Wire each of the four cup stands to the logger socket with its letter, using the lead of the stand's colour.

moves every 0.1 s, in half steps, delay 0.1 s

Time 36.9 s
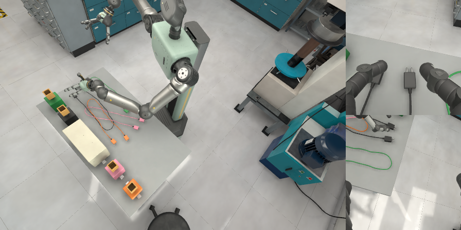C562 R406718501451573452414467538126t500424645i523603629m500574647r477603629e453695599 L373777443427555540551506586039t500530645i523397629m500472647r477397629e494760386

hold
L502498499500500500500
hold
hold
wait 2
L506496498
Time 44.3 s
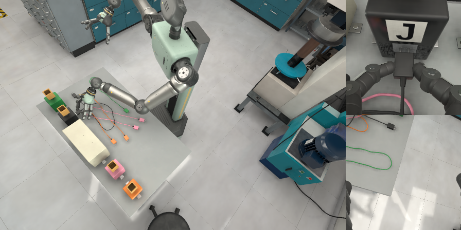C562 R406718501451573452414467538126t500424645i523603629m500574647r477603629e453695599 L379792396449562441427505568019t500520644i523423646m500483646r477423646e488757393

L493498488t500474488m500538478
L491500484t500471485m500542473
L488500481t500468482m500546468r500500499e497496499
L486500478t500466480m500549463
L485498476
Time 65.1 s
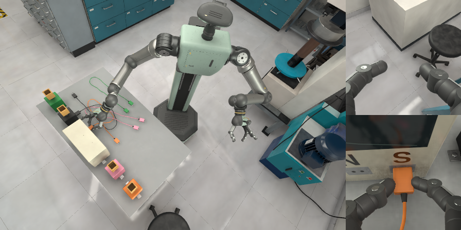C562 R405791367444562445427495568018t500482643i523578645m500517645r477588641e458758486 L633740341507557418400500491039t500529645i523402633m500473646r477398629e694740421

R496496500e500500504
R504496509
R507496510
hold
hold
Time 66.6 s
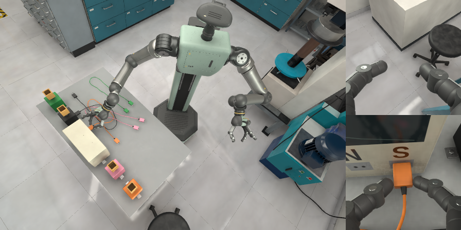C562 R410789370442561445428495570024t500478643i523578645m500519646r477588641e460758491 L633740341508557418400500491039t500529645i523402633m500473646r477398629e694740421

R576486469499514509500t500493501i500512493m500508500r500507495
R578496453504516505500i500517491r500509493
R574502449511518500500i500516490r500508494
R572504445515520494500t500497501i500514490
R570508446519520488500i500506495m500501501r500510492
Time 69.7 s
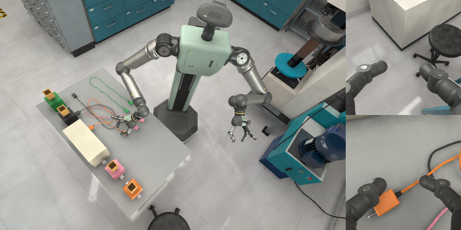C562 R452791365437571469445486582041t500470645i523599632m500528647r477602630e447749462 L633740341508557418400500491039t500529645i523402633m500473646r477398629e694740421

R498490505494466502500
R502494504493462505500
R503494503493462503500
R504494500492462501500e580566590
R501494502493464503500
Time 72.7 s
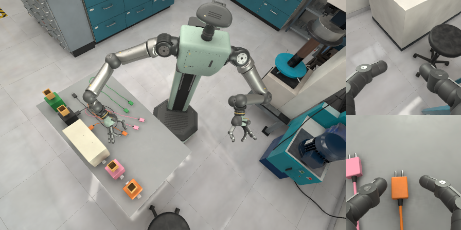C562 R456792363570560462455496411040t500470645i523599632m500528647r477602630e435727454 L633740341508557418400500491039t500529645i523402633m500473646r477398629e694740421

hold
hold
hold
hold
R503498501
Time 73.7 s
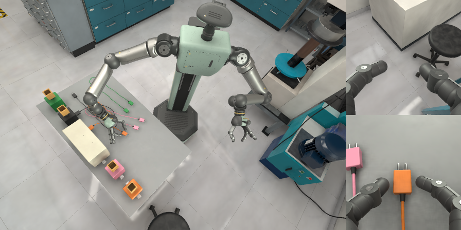C562 R456797364569562461453496412034t500473645i523600631m500524646r477600631e435728457 L633740341508557418400500491039t500529645i523402633m500473646r477398629e694740421

R502516504t500506500m500495500
R503506501t500509500m500491500
Rm500494500
Rm500495500
Rt500503499m500495498
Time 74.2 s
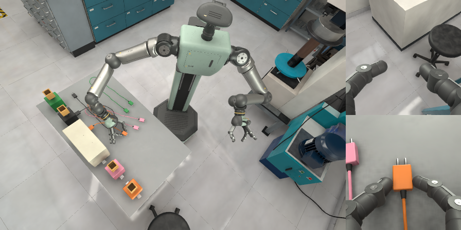C562 R456799364568562460452496412023t500479645i523599632m500519647r477600632e435729458 L633740341508557418400500491039t500529645i523402633m500473646r477398629e694740421

Rt500517493i500501499m500473487r500500499
Rt500530484i500498501m500456472r500498502
Rt500537478i500495504m500451462r500495504
Ri500495504r500493505
R503500503502500499500i500496503m500451463r500492506
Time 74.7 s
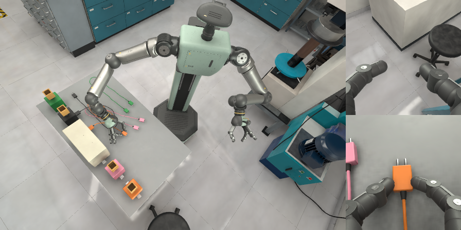C562 R456799364568562460452495412018t500481644i523593637m500516646r477599633e435729458 L633740341508557418400500491039t500529645i523402633m500473646r477398629e694740421

R505480502502506499500i500497502r500494505
R508456499499512498500m500450462r500494505
R514442492497522497500t500534481i500498501m500451464r500493505
R522440480496532495500t500529485i500496502m500457472r500494504
R530450470495536493500t500524489i500494504m500463479r500494504
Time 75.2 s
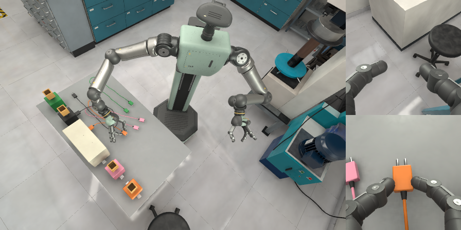C562 R457790362563561451441495419018t500481644i523589640m500516646r477591639e434727466 L633740341508557418400500491039t500529645i523402633m500473646r477398629e694740421

R534462457496536495500t500518493i500493504m500471486r500495503
R536474452496536495500t500517493i500495503m500472487
R540482450494538496500i500501499m500473487r500499500
R543488449495538498500i500501499m500472487
R543492449496536500500r500499500
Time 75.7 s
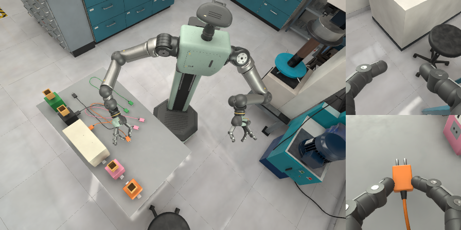C562 R468782347542556428415496448019t500481644i523584643m500517646r477585642e442742474 L633740341508557418400500491039t500529645i523402633m500473646r477398629e694740421

R543496449496536500500t500518493i500499500m500471486r500497502
R543498449496538500500t500522490i500498501m500466481r500496502
R543500449497538499500t500526487i500497501m500461476
R543500449498536501500t500529485i500497501m500457471r500499500
R545500448499536503500t500526487i500497501m500461476r500498501
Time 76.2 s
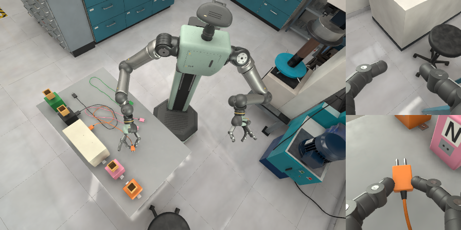C562 R477782334518553417403496477018t500481644i523581644m500517646r477581644e452754469 L633740341508557418400500491039t500529645i523402633m500473646r477398629e694740421

R544502446501538502500t500522490i500496502m500466481r500497501
R544502446501538502500t500526488i500498501m500461477
R543502449501536502500t500529485m500457471
R543502449503536501500t500532482m500453466r500499500e540510422
R541502448504536500500t500535479m500450461
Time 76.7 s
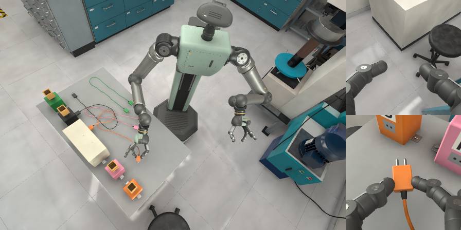C562 R489783318488554417401496511018t500481644i523577645m500517646r477578645e469767454 L633740341508557418400500491039t500529645i523402633m500473646r477398629e694740421

R538504447504538500500
R535504446503538501500t500534480
R535504444503538501500
R533504445504538498500
R528508444506538498500
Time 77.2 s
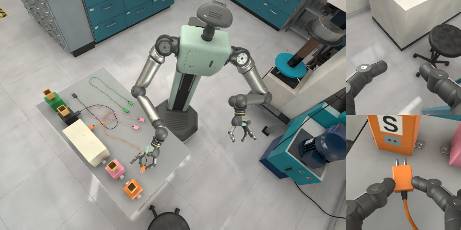C562 R499785303461558428411495545018t500482644i523577645m500517646r477577645e478760425 L633740341508557418400500491039t500529645i523402633m500473646r477398629e694739421

R524512444504536498500
R513516453503530497500
R498522466503522497500
R493518483502512499500
R495506498
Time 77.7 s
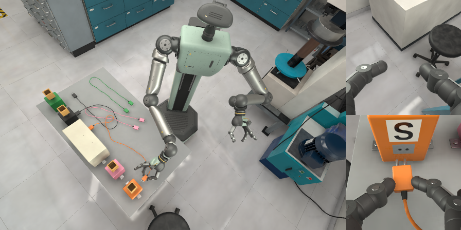C562 R502790289444562444427495568018t500482644i523577645m500517646r477577645e501750403 L633741341507557418400500491039t500529645i523402633m500473646r477398629e694739421

Rt500531484i500499500m500453467r500499501
Rt500525488i500496501m500459475r500496502
Rt500520492i500495502m500466482r500494502
Rt500515495i500497501m500472487r500497501
R496500500500502500500t500516494i500501500r500501500
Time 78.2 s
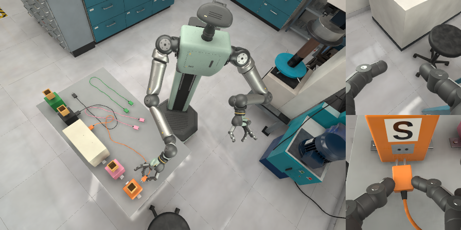C562 R502790289444562444427495568019t500481644i523573647m500517646r477573647e501750403 L633740341507557418400500491039t500529645i523402633m500473646r477398629e694739421

R488504492500506500500
R484504487500508500500i500503499r500503499
R487502490
R491498495
R489496496i500502499r500501499
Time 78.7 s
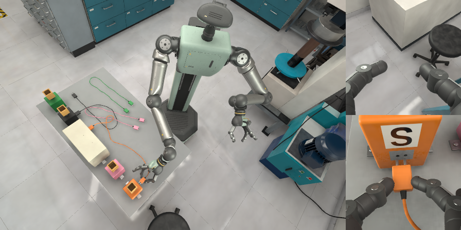C562 R499791287442562447430494571019t500480644i523576646m500517646r477576646e504748401 L633741341507557418400500491039t500529645i523402633m500473646r477398629e694739421

R489498494
R488498492
R488498492t500520491m500468483r500501500
R487500490t500524489m500463478
R487500490t500528486m500458473r500501500
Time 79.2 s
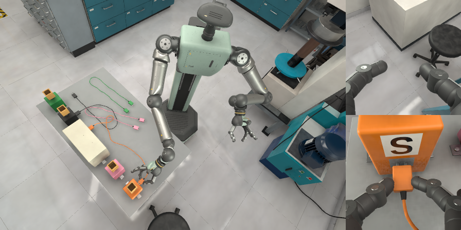C562 R497791285442562447430495571019t500481644i523577645m500517646r477577645e505747400 L633740341507557418400500491039t500529645i523402633m500473646r477398629e694739421

R485500491t500530484m500454468
R484500489t500533482m500451464
R481500486498500501500t500534481m500450461
R480500485
R480500485t500534480m500450462
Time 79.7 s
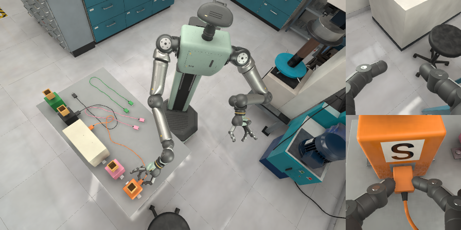C562 R496791283442562447430495571018t500483643i523577645m500518646r477578645e507746399 L634740341507557418400500491039t500529645i523402633m500473646r477398629e694740421

R478500483
R478500483
R482500488
R491498499e488502503
R499498507
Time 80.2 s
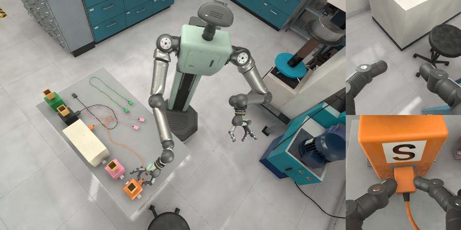C562 R496791283442562447430495571017t500484642i523577645m500519646r477578645e507745398 L634740341507557418400500491039t500529645i523402633m500473646r477398629e694740421

R499500507
hold
hold
hold
R496498502t500521490m500465481
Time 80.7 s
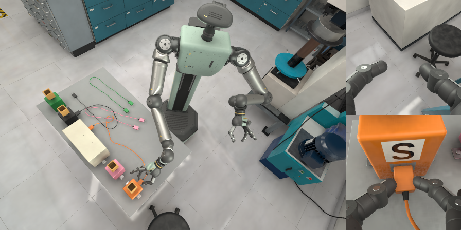C562 R496791283442561447430495571018t500483643i523577645m500518646r477578645e505747399 L633740341507557418400500491039t500529645i523402633m500473646r477398629e694740421

R497498499t500504499m500493499
R498498501t500499500m500500501
R499498503
R503498507t500499499m500500499
R506492515
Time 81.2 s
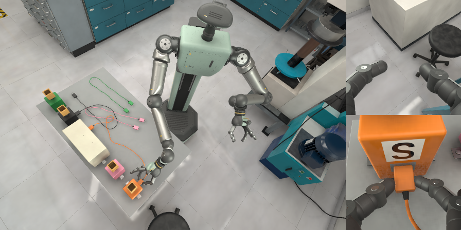C562 R496791284442561447430495571023t500481643i523577645m500521647r477578645e505747399 L633740341507557418400500491039t500529645i523402633m500473646r477398629e694740421

R508472529498504501500t500497500m500503499
R504454544496510502500t500499500m500501499
R480456565496516502500t500496500i500505498m500505500r500505498
R454466581497522503500t500493501i500513493m500505500r500514492
R436480584497524503500i500514492r500517490
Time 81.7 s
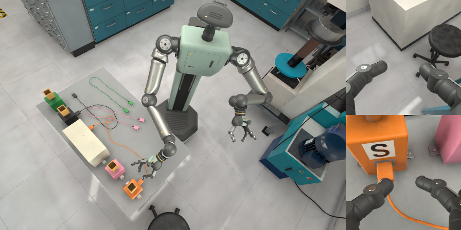C562 R493782298435559452438496578030t500477643i523582643m500525646r477583643e492746402 L633740341507557418400500491039t500529645i523402633m500473646r477398629e694739421

R428490581497524503500t500494501i500516490m500503500r500516489
R424496581500526504500t500496501i500512491r500512491e423466513
R423496579500526504500i500510492r500508494
R422498577497526503500i500507495r500505496
R420498578497526503500
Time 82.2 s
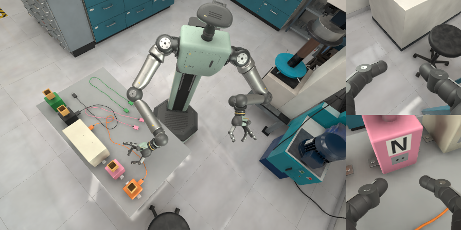C562 R475782317425556465455496589039t500471644i523599632m500527646r477601631e474739405 L633740341507557418400500491039t500529645i523402633m500473646r477398629e694739421

R423498574500524504500r500501499
R422498577500524504500
R424498576499526503500
R424498576501526502500
R426500575501524502500e453498553
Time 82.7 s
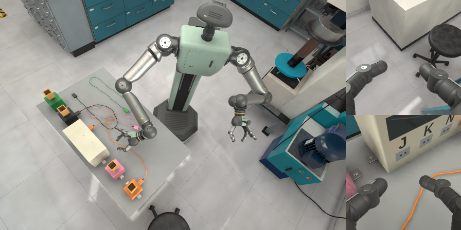C562 R451782340417554484479496598039t500471644i523602629m500527646r477602629e455728415 L633740341507557418400500491039t500529645i523402633m500473646r477398629e694740421

R424500576501524502500e453512568
R425500578501524502500e459516572
R424498576501524502500e465516571
R424500576500524500500e471514569
R426500575500524500500e476512565
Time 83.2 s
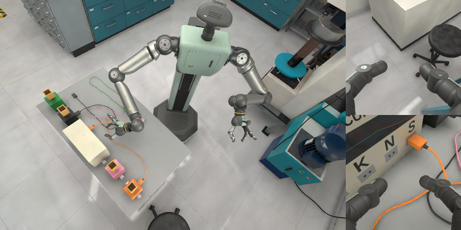C562 R432782359415553502499495600039t500471644i523602629m500527646r477602629e445731431 L633740341507557418400500491039t500529645i523402633m500473646r477398629e694740421

R426500575500524500500e480508561
R426500575499524498500e483506557
R426498575499524498500e485502552
R426498575499524498500e488502549
R426500575499524498500e490500543
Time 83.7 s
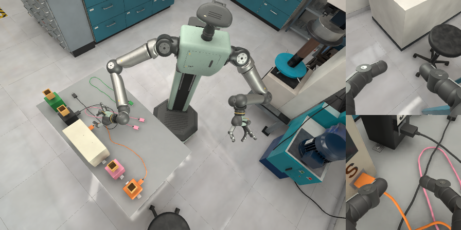C562 R409783382419555522524496597039t500471644i523602629m500527646r477602629e438732451 L633740341507557418400500491039t500529645i523402633m500473646r477398629e694740421

R426500575499524498500e492498536
R425498574499524498500e495500533
R424498576499524498500
R426500575498524496500
R426500575497524497500
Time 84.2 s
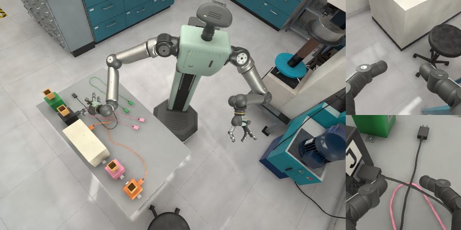C562 R387784403428558539545495589039t500471644i523602629m500527646r477602629e437732461 L633740341507557418400500491039t500529645i523402633m500473646r477398629e694740421

R427502573497524499500
R427506573498524496500
R427514573498524496500
R432524569497522497500
R452538551497518499500
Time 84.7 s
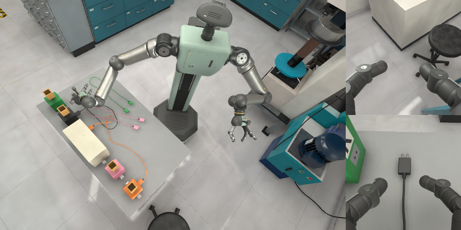C562 R368786422440561552563496578039t500471644i523602629m500527646r477602629e439738463 L633740341508557418400500491039t500529645i523402633m500473646r477398629e694740421

R474546531500514500500
R490530511500506500500
hold
hold
hold
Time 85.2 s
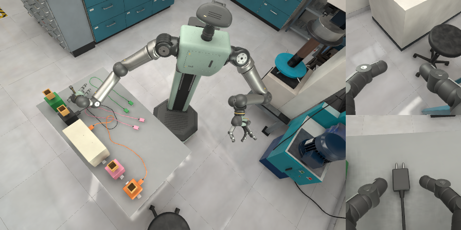C562 R362794427445562556569495572039t500471644i523602629m500527646r477602629e445746457 L633740341508557418400500491039t500529645i523402633m500473646r477398629e694740421

hold
hold
hold
R504496500
hold
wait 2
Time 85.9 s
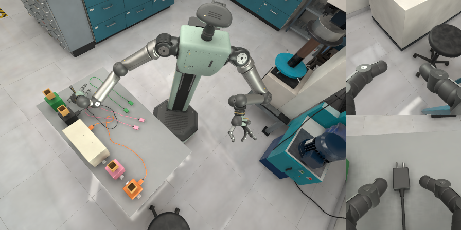C562 R363794427445562556569495572039t500471644i523602629m500527646r477602629e445746458 L633740341508557418400500491039t500529645i523402633m500473646r477398629e694740421

R497508503
R492518506499498503500t500507499i500498502m500489498r500498502
R495524504t500500501i500501500m500499500r500500499
R501520502500498500500t500504500i500499500m500495499r500499500
R503512501t500516495i500498502m500479492r500497502
R501504502t500502500i500501499m500498501r500502499
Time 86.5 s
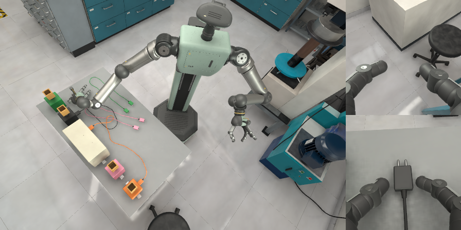C562 R361799427444562555568496573033t500473645i523602630m500523646r477601630e448749456 L633740341508557418400500491039t500529645i523402633m500473646r477398629e694740421

R501500502t500503501m500500502
Rt500510497i500502498m500486495r500499501
Rt500525489i500498501m500465480r500495504
R503498503t500534480i500495504m500453465r500494505
Rt500533481i500494505m500455468r500494505
